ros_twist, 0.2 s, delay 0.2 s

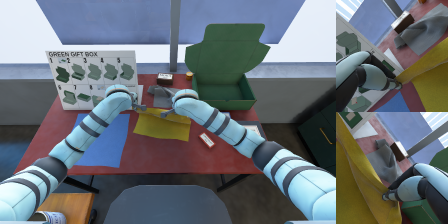R 486 -35 914, 0 0 -100, 99 13 0, 0, tips 13 35 106, 14 46 106, 5 38 53. L 507 149 914, -1 -1 -100, -100 0 1, 0, tips 12 -33 106, 14 -44 106, 5 -38 53. Base. Head 0 52. Camera 87 0 1465, 58 0 -81, 0 -100 0

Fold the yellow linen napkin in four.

right_twist: {linear: {x: 0.047, y: -0.001, z: 0.100}, angular: {x: 0.00, y: -0.11, z: -0.08}}
right_gripper: {position: 0.000}
right_thumb: {thumb_x: 0.000, thumb_y: 0.000, thumb_z: 0.000}
right_index: {index_x: 0.000, index_y: 0.000, index_z: 0.000}
right_middle: {middle_x: 0.000, middle_y: 0.000, middle_z: 0.000}
left_twist: {linear: {x: 0.033, y: -0.001, z: 0.094}, angular: {x: 0.04, y: -0.11, z: 0.00}}
left_gripper: {position: 0.000}
left_thumb: {thumb_x: 0.000, thumb_y: 0.000, thumb_z: 0.000}
left_index: {index_x: 0.000, index_y: 0.000, index_z: 0.000}
left_middle: {middle_x: 0.000, middle_y: 0.000, middle_z: 0.000}
cmd_vel: {linear: {x: 0.000, y: 0.000}, angular: {z: 0.00}}
head: {pan: 0.00, tilt: 0.00}
